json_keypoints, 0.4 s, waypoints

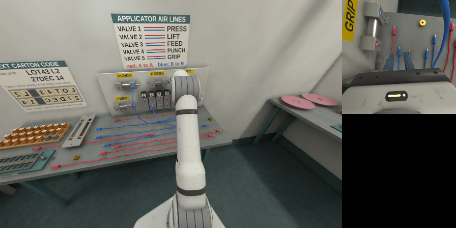R 611 -382 130, -6 -49 -87, -99 11 1, 26. Base. Head -29 37. Camera 0 108 601, 70 -39 -60, -49 -87 0
{"arm": {"points": [618.8, -323.6, 234.6, 634.5, -384.7, 129.9, 588.3, -379.7, 130.4]}, "base": [0.0, 0.0, 0.000], "head": [-0.508, 0.645]}

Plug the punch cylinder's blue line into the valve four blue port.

{"arm": {"points": [617.9, -341.7, 171.2, 627.7, -404.6, 66.9, 582.2, -395.2, 67.2]}, "base": [0.2, 0.0, 0.000]}
